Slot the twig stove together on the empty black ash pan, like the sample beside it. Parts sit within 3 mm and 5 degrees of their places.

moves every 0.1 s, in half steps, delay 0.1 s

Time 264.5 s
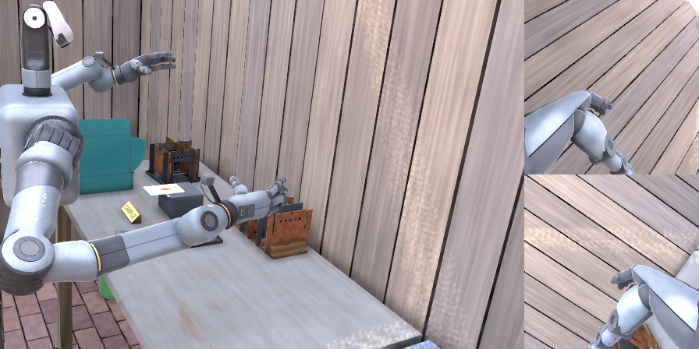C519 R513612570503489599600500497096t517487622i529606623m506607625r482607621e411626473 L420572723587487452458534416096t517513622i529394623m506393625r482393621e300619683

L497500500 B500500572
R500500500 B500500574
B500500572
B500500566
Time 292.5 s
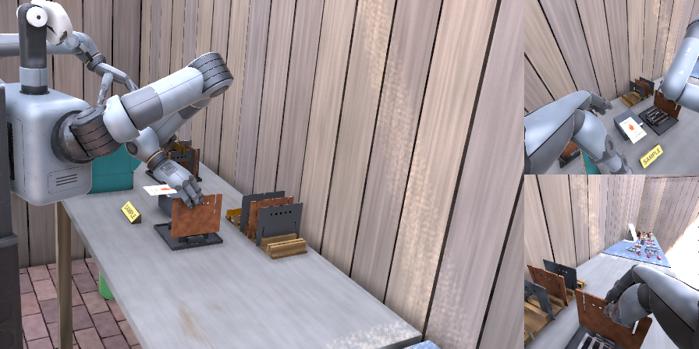C519 R471648620551583521555487418000t517539623i524553625m506551624r487548621e478555590 L399601688518589457406504467096t517513622i529394623m506393625r482393621e281572677

R499502501501500501500
R499506501
R497510500
R499512499
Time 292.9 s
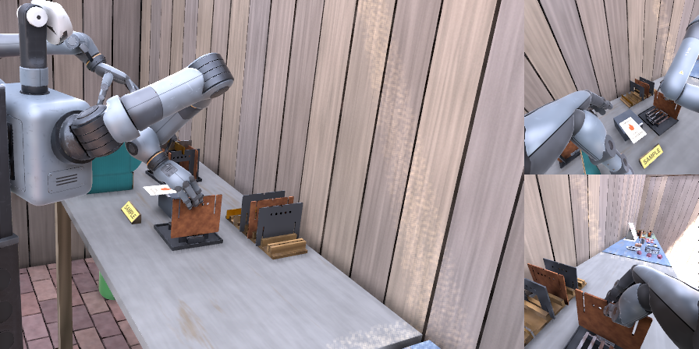C519 R471649621550584522556488418000t517539623i524553625m506551624r487548621e478555590 L399601688518589457406504467096t517513622i529394623m506393625r482393621e281572677

R500512500
R500512500
R499514499
R499516499
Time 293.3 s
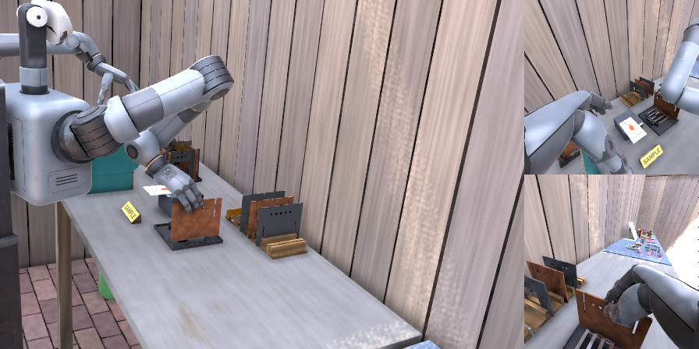C519 R471651621551584522555488418000t517539623i524553625m506551624r487548621e478557592 L399601688518589457406504467096t517513622i529394623m506393625r482393621e281572677

R500518500501500501500
R500518500
hold
hold
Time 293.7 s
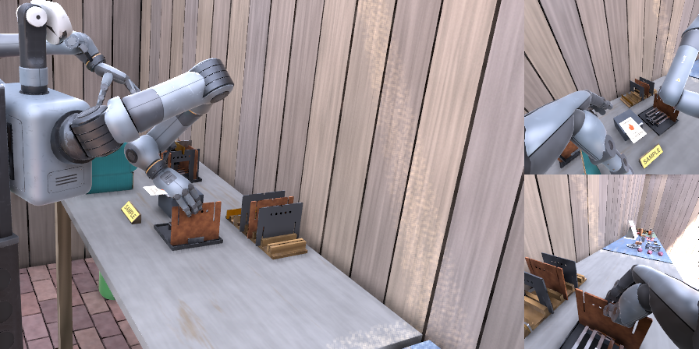C519 R470654621550583522555488418000t517539623i524553625m506551624r487548621e478559593 L399601688518589457406504467096t517513622i529394623m506393625r482393621e281572677

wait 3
R501502499
R503500500500498503500t505528487i499482492m500492496r500495498
Rt501510497i500494498m500497499r500498499
Rt500499500i500501500m500501500r500501500
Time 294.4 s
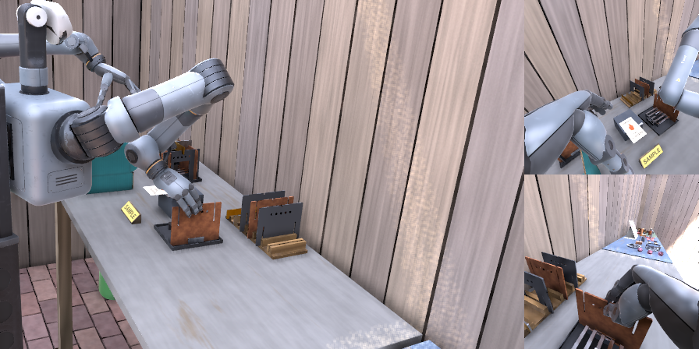C519 R471654620550584522556489418000t517539623i524553625m506551624r487548621e478559593 L399601688519589457406504467096t517513622i529394623m506393625r482393621e281572677

R501500501t500499500m500501500r500502500
Rt500499500i500502500m500502500r500502500
Rt500499500i500502500m500502500r500503500
Rt500495500i501506500m500508500r499507500
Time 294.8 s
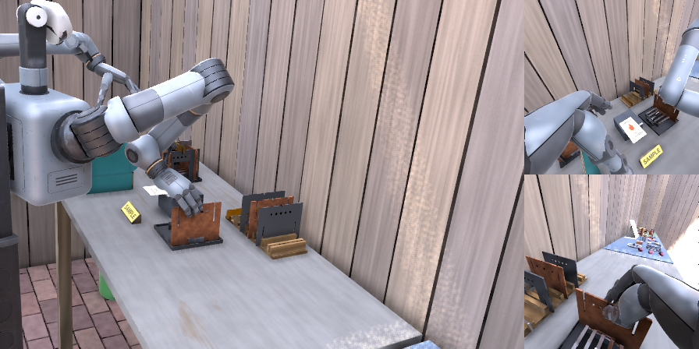C519 R471654621549584523556489418001t517536624i524555625m506553625r487550621e478559592 L399601688518589457406504467096t517513622i529394623m506393625r482393621e281572677

Rt500492499i501508499m500510499r499513500
Rt500495500m500508500r499510500
Rt500499500i500503500
hold
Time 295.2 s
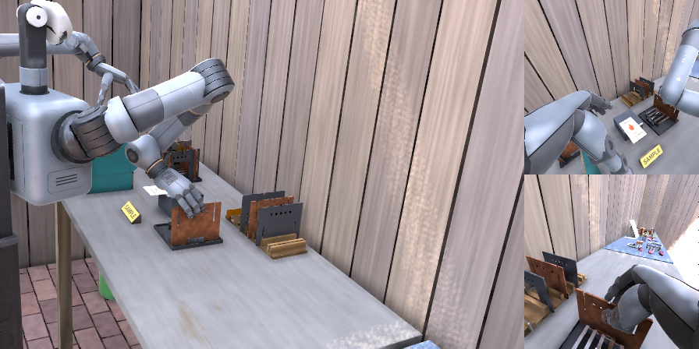C519 R471654621549584523556489418016t517530623i525562624m506562624r486562621e478559592 L399601688518589457406504467096t517513622i529394623m506393625r482393621e281572677

hold
hold
R497486497
R494468497
R496450498
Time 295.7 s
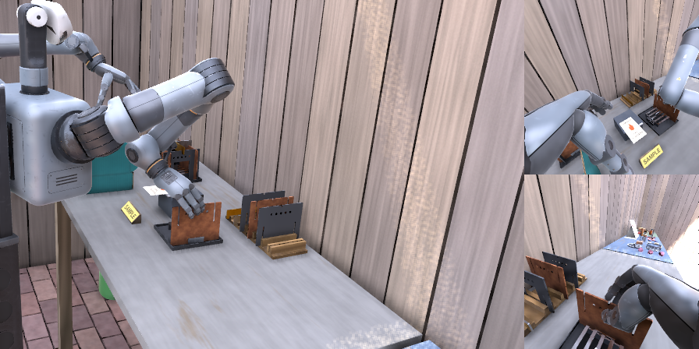C519 R471653621549584523556489418016t517531623i525563625m506563625r486563621e478558592 L399601688518589457406504467096t517513622i529394623m506393625r482393621e281572677

R503442500
R532450512
R567466526e502480452
R587482534500502500500
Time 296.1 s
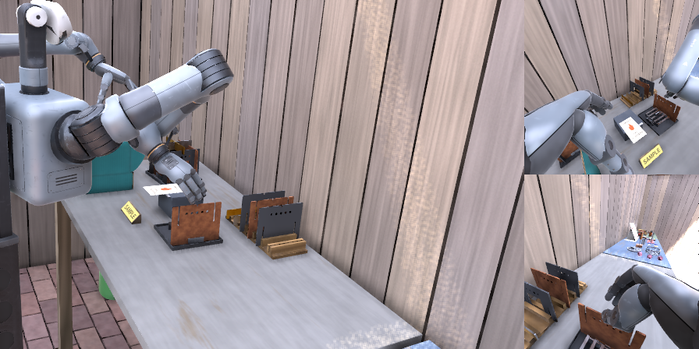C519 R473642621549584523557489418016t517531623i525563625m506563625r486563621e478552583 L399601688519588457406504467096t517513622i529394623m506393625r482393621e281572677

R593492537499502499500
R593496537
R593498537
R592498536500500500500
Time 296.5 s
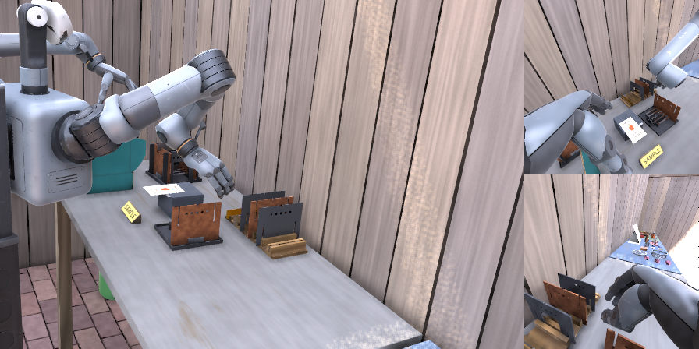C519 R492639629549584522556489418016t517531623i525563625m506563625r486563621e480552576 L399601688518589457406504467096t517513622i529394623m506393625r482393621e281572677

R592500536
R585500534500500500500
R576498531
R557496524499500499500
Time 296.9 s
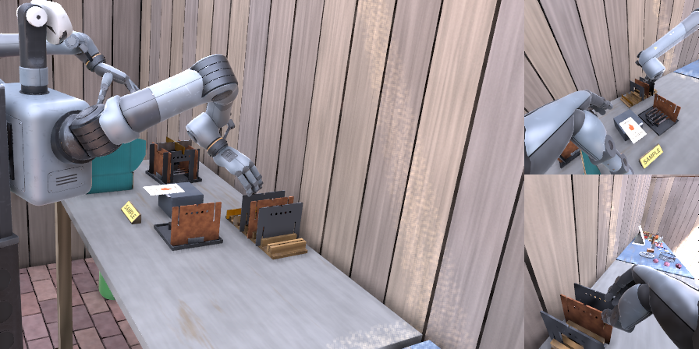C519 R512639637549585521555489417016t517531623i525563625m506563625r486563621e481554576 L399601688519589457406504467096t517513622i529394623m506393625r482393621e281572677

R536496516
R518498508
hold
hold
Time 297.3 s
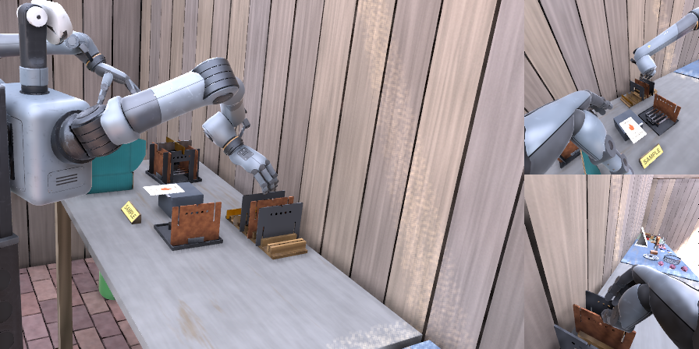C519 R521638640549585520555488417016t517531623i525563625m506563625r486563621e482556578 L399601688518589457406504467096t517513622i529394623m506393625r482393621e281572677

hold
hold
R501514501e498502510
R506530503501500501500e499510517
R508546503
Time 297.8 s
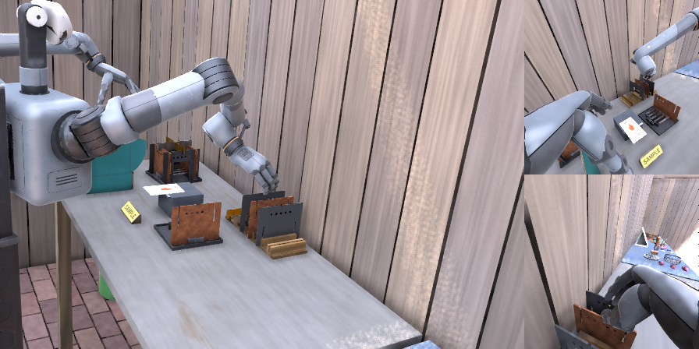C519 R521640640549585521555488417016t517531623i525563625m506563625r486563621e482556579 L399601688518589457406504467096t517513622i529394623m506393625r482393621e281572677

R510556505t500502500i500497500m500497500r500497500
R510550505t500505500i500495500m500495500r500494500
R508536503i499495500m500495500
R503518500t500504500i499494500m500495500r501494500
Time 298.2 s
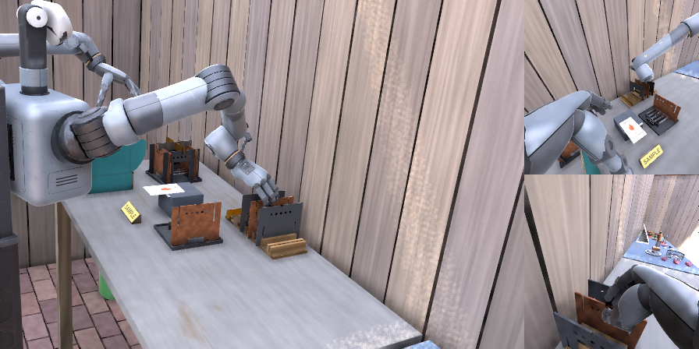C519 R523650641549585521555489417011t517533623i525560625m506560625r486560621e483561584 L399601688518589457406504467096t517513622i529394623m506393625r482393621e281573677

Rt500504500i499494500m500495500r501494500
Rt500504500i499494500m500494500r500495500
Rt500502500i500497499
Rt501513495i499491496m500497498r500496500
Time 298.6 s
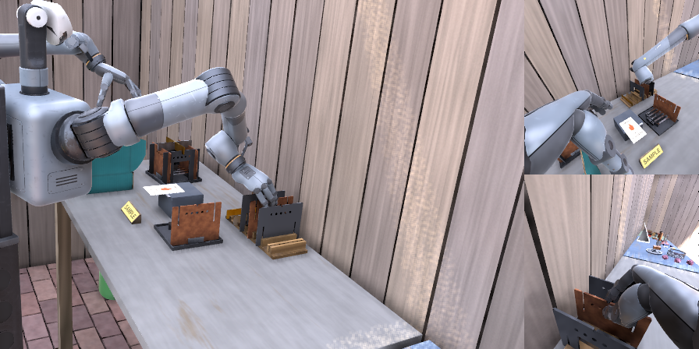C519 R524653641549585521555489417001t517537624i524555626m506554625r487553621e483563584 L399601688519589457406504467096t517513622i529394623m506393625r482393621e281572677

Rt503527487i499484492m500494495
R500500500t506537480i498478489m500491494
Rt506535481i498478489r501492496
Ri498477488m500490495
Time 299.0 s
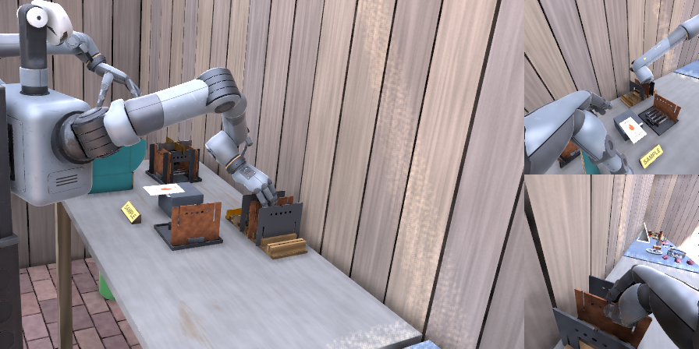C519 R524653642549585521555489417000t517540623i524554625m506552624r487551622e483563584 L399601688518589457406504467096t517513622i529394623m506393625r482393621e281572677

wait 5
R499496501
hold
hold
R500498500
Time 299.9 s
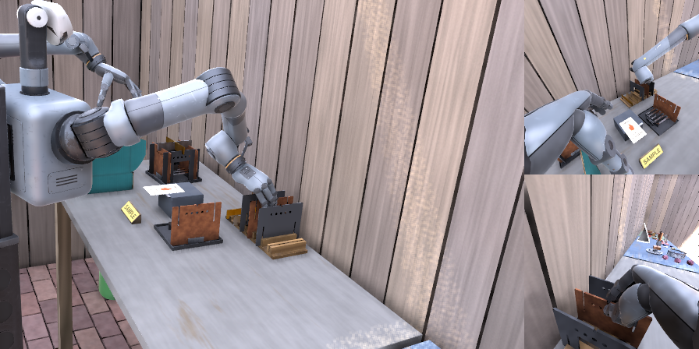C519 R524653642549585521555489417000t517540623i524553625m506552624r487550622e483563584 L399601688518589457406504467096t517513622i529394623m506393625r482393621e281572677

R500496500
R499486499
R499472499
R499454501m500492496
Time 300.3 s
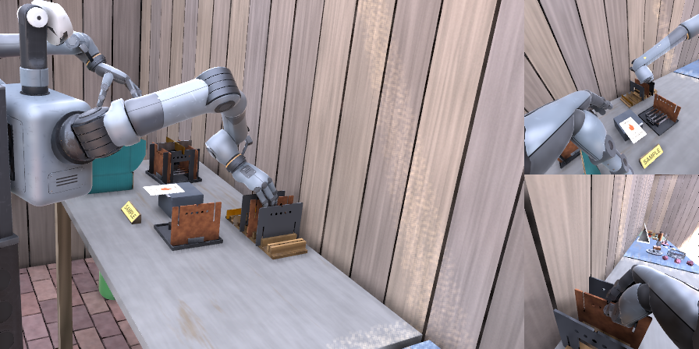C519 R524651642549585521555489417000t517540623i524553625m506552624r487550621e483562584 L399601688518589457406504467096t517513622i529394623m506393625r482393621e281572677

R497438500
R497416500
R499406499500502500500
R499406499
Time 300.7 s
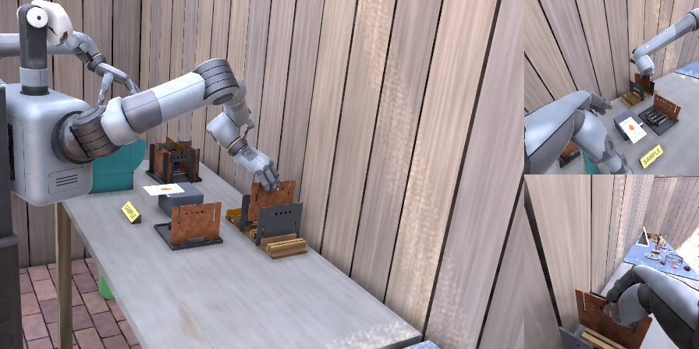C519 R524636642549585521555489417000t517540623i524554625m506552624r487549621e482557579 L399601688518589457406504467096t517513622i529394623m506393625r482393621e281572677

R499414499
R499434501
R500456500e490482492
R500478500
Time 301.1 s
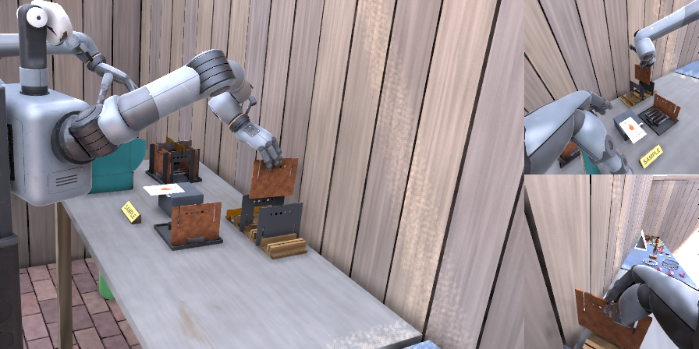C519 R524620642548585521555489417000t517540623i524554625m506552624r487549621e480551573 L399601688518589457406504467096t517513622i529394623m506393625r482393621e281572677

hold
hold
hold
hold
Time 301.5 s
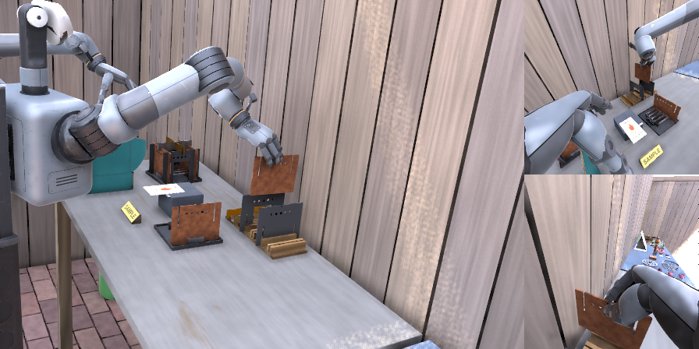C519 R524619642548585521555489417000t517540623i524554625m506552624r487549621e479549572 L399601688518589457406504467096t517513622i529394623m506393625r482393621e281572677

hold
hold
R484494501
R466490501
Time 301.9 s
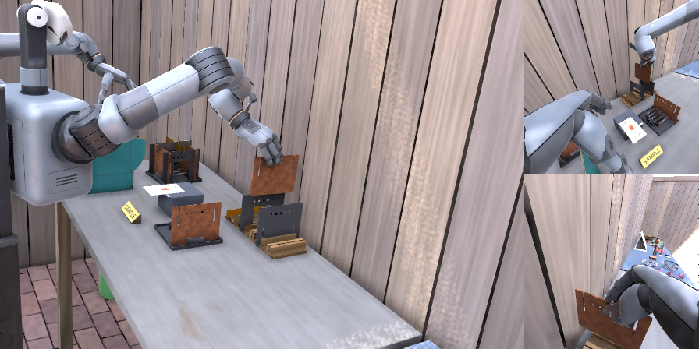C519 R524619642549585521555489417000t517540623i524554625m506552624r487549621e479549572 L399601688518589457406504467096t517513622i529394623m506393625r482393621e281572677

R442488501
R421490502499500499500
R406496504
R401502503
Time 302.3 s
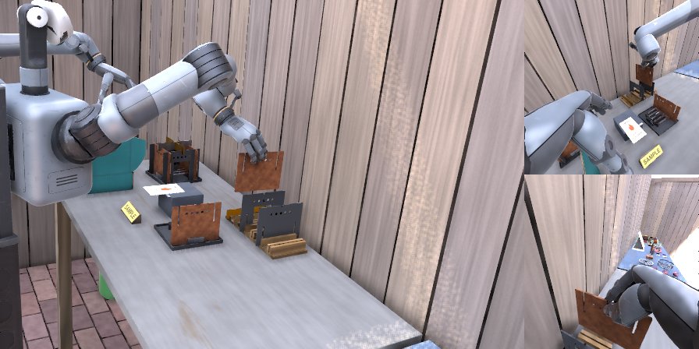C519 R510617642549585521555488417000t517540623i524554625m506552624r487549621e477547573 L399601688518589457406504467096t517513622i529394623m506393625r482393621e281572677

R401508503500500500500
R402514502
R402520502499500499500e479492549
R402526502e473492557
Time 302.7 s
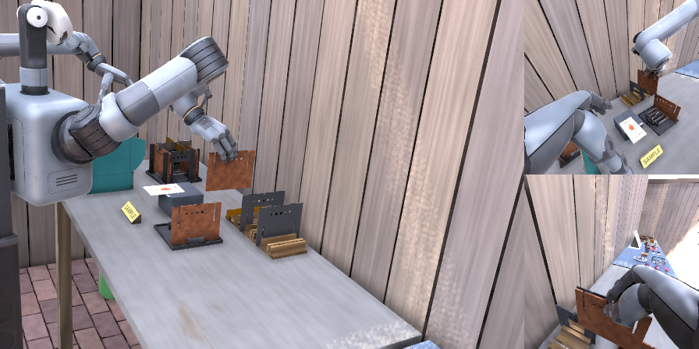C519 R488620643550584521555488417000t517540623i524554625m506552624r487549621e474545580 L399601688518589457406504467096t517513622i529394623m506393625r482393621e281572677

R405534502e461488565
R409542501500500500500e460494569
R418552501e467512571
R426562502e472528571
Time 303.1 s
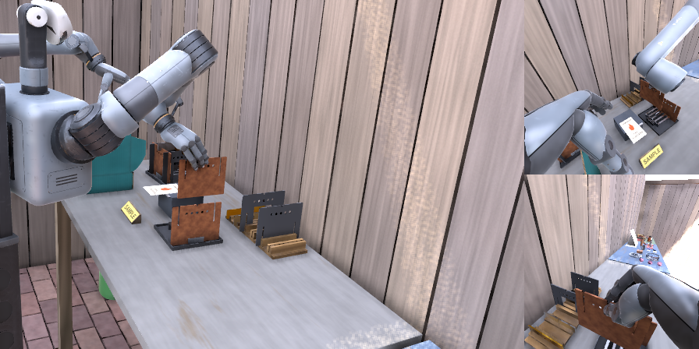C519 R468628644551584520555486418000t517540623i524554625m506552624r487549621e467544594 L399601688518589457406504467096t517513622i529394623m506393625r482393621e281572677

R443570500
R460570501
R479556500i498476488m500493497r501493496
R492538500
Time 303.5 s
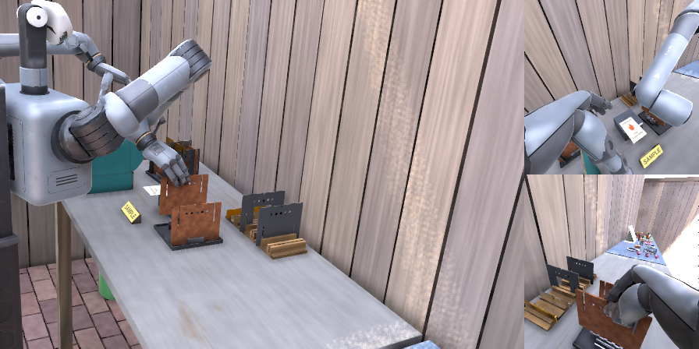C519 R457644644551584520555486418000t517540623i524554625m506552624r487549621e462551609 L399601688518589457406504467096t517513622i529394623m506393625r482393621e281572677

R496518498
hold
hold
hold
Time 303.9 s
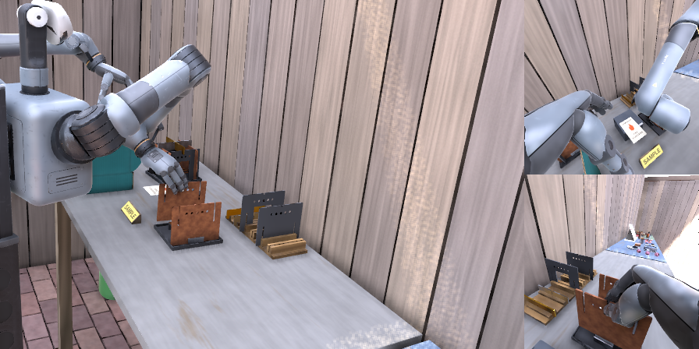C519 R456647644550584520555487417000t517539623i524553625m506552624r487549621e462555612 L399601688518589457406504467096t517513622i529394623m506393625r482393621e281572677

hold
R500500500500498497500
R500502500500496494500
R499500499500498494500
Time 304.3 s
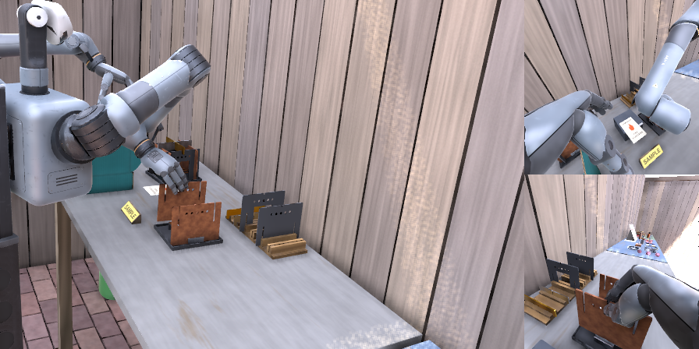C519 R456648644551583520555486418000t517539623i524553625m506552624r487549621e461555612 L399601688518589457406504467096t517513622i529394623m506393625r482393621e281572677

hold
hold
hold
hold
hold
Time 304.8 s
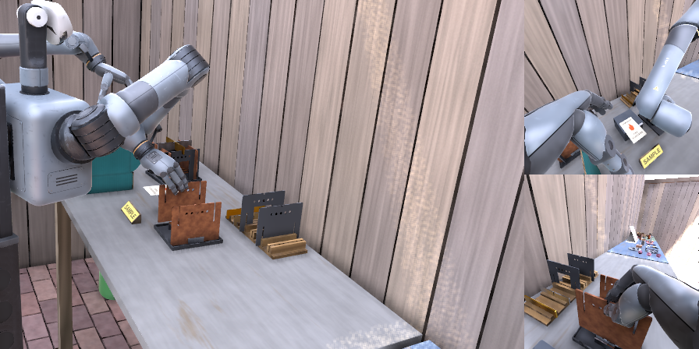C519 R456648644553582521556485418000t517539623i524553625m506552624r487549621e461555613 L399601688518589457406504467096t517513622i529394623m506393625r482393621e281572677

R500500500
R500506500
R500510500
R500512500
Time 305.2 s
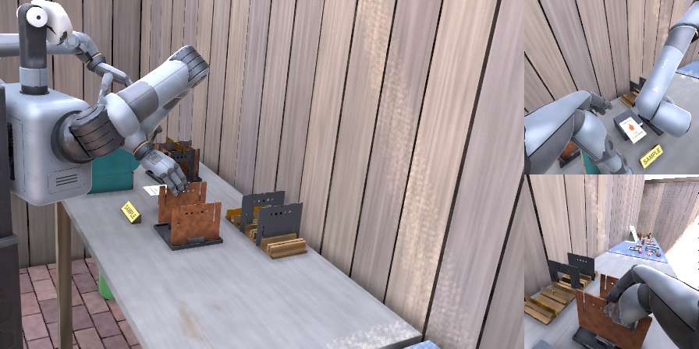C519 R457649644553583521556485418000t517539623i524553625m506552624r487549621e461556613 L399601688518589457406504467096t517513622i529394623m506393625r482393621e281572677

R500512500
R497512500
R499512499
R499514499
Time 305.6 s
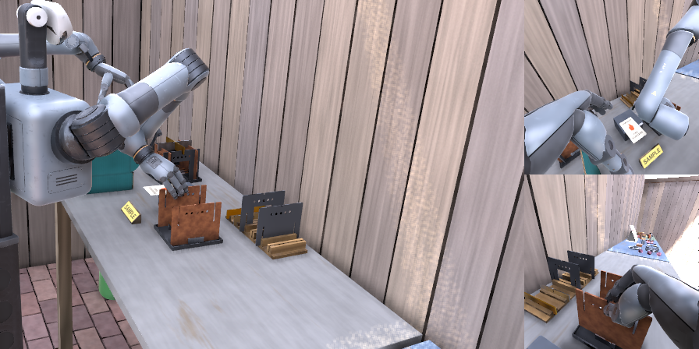C519 R456652644553582521555485418000t517540623i524553625m506552624r487549621e460558615 L399601688518589457406504467096t517513622i529394623m506393625r482393621e281572677

R500516500
R500516500
R501510501
hold
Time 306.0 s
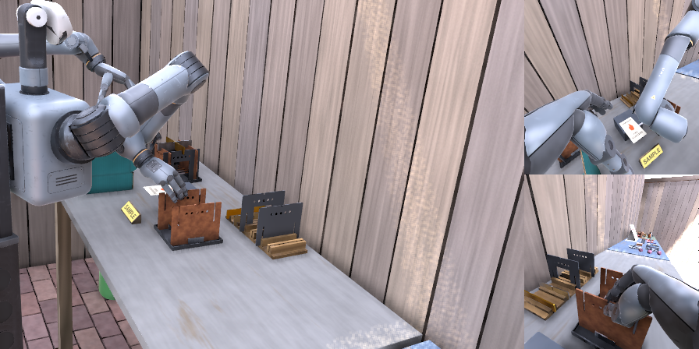C519 R456654644553582521555485418000t517540623i524554625m506552624r487549621e460560616 L399601688518589457406504467096t517513622i529394623m506393625r482393621e281572677

R501506499i498475487m500494497r500495497
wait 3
R500502500
R501500499t504527487i498481491m500496498r500496498
R501500499500498503500t501510497i499493498m500498500r500499499
Rt500499500i500501500m500501500r500501500
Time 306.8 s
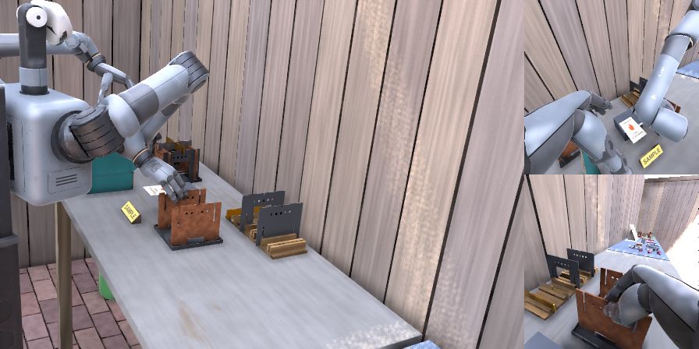C519 R456654644553582521556485418000t517540623i524554625m506552624r487549620e460560616 L399601688518589457406504467096t517513622i529394623m506393625r482393621e281572677

R501500501500500500500t500499500i500501500r500501500
Rt500499499i500502499m500502499r500502500
Rt500499500m500503500r500503500
Rt500495500i501507500m500507500r499507500
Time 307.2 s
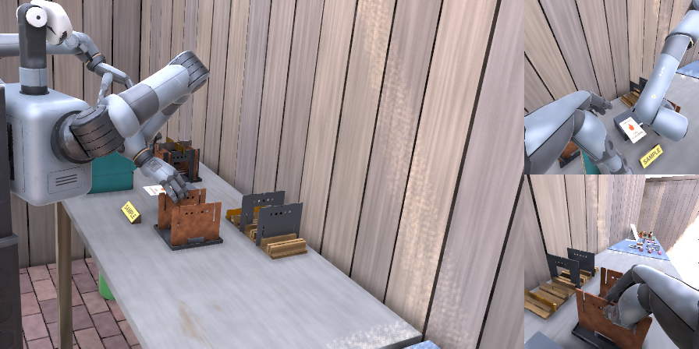C519 R457654644552583521556485418002t517537623i524556625m506554624r487551620e461559616 L399601688519589457406504467096t517513622i529394623m506393625r482393621e281572677

Rt500492500i501509499m500508500r499509500
R499500499t500494500i501506500m500506500r499509501
Rt500498500i500502500
Ri500499500
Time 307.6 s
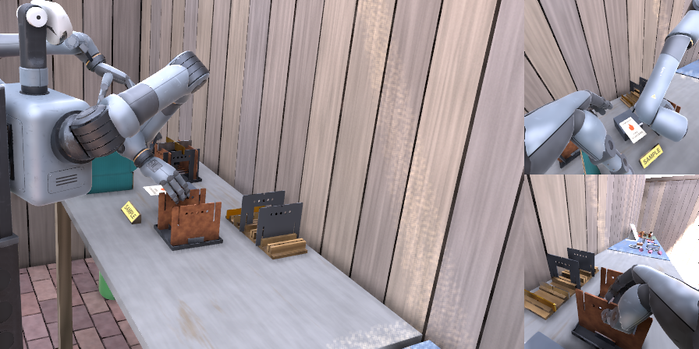C519 R456654644552583521556485418016t517530623i525564624m506562624r486561621e461560616 L399601688518589457406504467096t517513622i529394623m506393625r482393621e281572677

hold
Ri500499500r500501500
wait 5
R501502499
hold
hold
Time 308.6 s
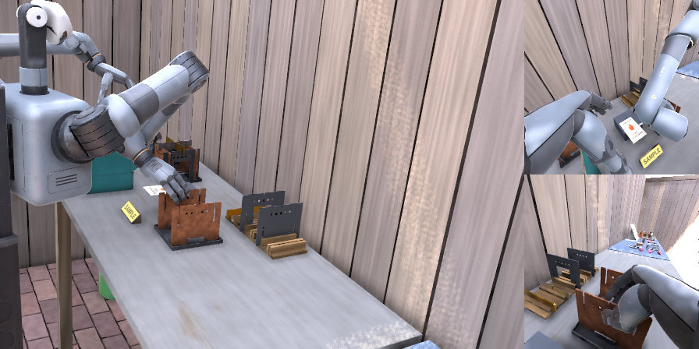C519 R457655644552583521556485418015t517531623i525563625m506562624r486563621e461560616 L399601688518589457406504467096t517513622i529394623m506393625r482393621e281572677

hold
R496482498
R496464498
R502446496499500501500
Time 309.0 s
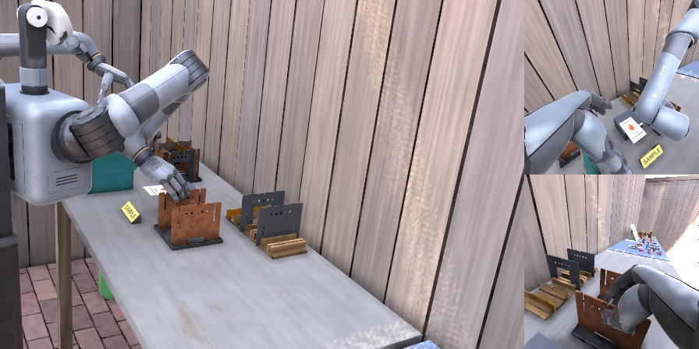C519 R456652644552583521556485418015t517531623i525563625m506562624r486563621e461559615 L399601688518589457406504467096t517513622i529394623m506393625r482393621e281572677

R515438492498500504500
R550450490494500511500
R588468488491502517500
R610482484488502519500
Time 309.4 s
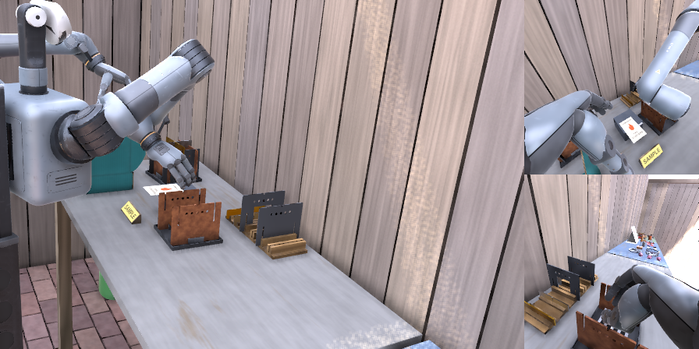C519 R463641642547586518557486419015t517531623i525563625m506562624r486563621e465551605 L399601688519588457406504467096t517513622i529394623m506393625r482393621e281572677

R613488484486502521500
R610492484486502521500
R608492486488500519500e529504436
R607494484488500519500e521506449
